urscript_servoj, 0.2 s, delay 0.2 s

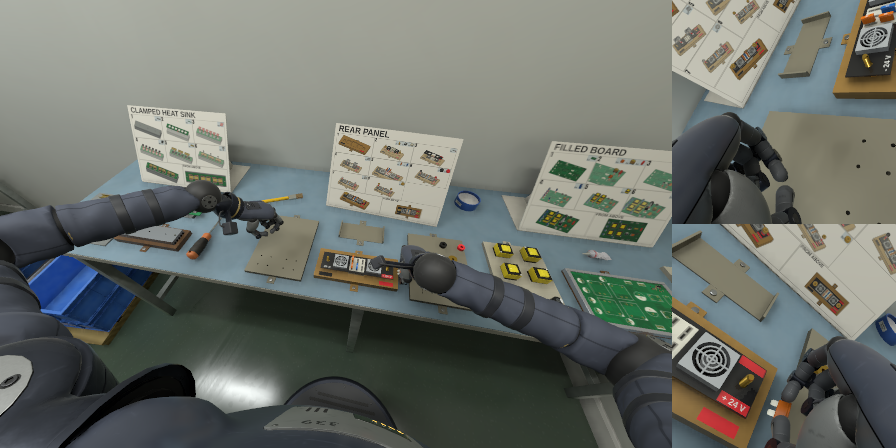R joints 47 39 -74 121 19 -85 76, 466 -107 861, 1 0 -100, 100 1 1, 5, tips 18 32 107, 18 60 108, 7 44 67, -10 41 60, -21 40 54. L joints 70 72 -90 106 88 -38 -14, 501 296 893, 0 0 -100, -72 70 0, 0, tips 18 -37 106, 18 -57 108, 7 -43 74, -10 -40 66, -21 -39 59. Torso joints 718. Base. Camera 127 15 1426, 64 13 -76, 19 -98 0
servoj([0.8196, 0.6878, -1.2985, 2.1183, 0.3388, -1.4845, 1.3195]) # right
rq_move(240) # right
set_thumb([0.018, 0.032, 0.107]) # right
set_index([0.018, 0.060, 0.108]) # right
set_middle([0.007, 0.044, 0.067]) # right
set_ring([-0.010, 0.041, 0.060]) # right
set_little([-0.021, 0.040, 0.054]) # right
servoj([1.2244, 1.2621, -1.5640, 1.8473, 1.5322, -0.6582, -0.2509]) # left
rq_move(255) # left
set_thumb([0.018, -0.037, 0.106]) # left
set_index([0.018, -0.057, 0.108]) # left
set_middle([0.007, -0.043, 0.074]) # left
set_ring([-0.010, -0.040, 0.066]) # left
set_little([-0.021, -0.039, 0.059]) # left
set_torso([0.718])
set_base([0.000, 0.000, 0.0000])

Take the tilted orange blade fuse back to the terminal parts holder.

servoj([0.8577, 0.7507, -1.3699, 2.1370, 0.2851, -1.6640, 1.2023]) # right
rq_move(247) # right
set_thumb([0.017, 0.033, 0.106]) # right
set_index([0.019, 0.057, 0.106]) # right
set_middle([0.007, 0.045, 0.067]) # right
set_ring([-0.010, 0.041, 0.059]) # right
set_little([-0.021, 0.040, 0.053]) # right
servoj([1.2255, 1.2627, -1.5634, 1.8481, 1.5323, -0.6592, -0.2503]) # left
set_ring([-0.010, -0.040, 0.065]) # left
set_base([0.000, 0.000, 0.0001])
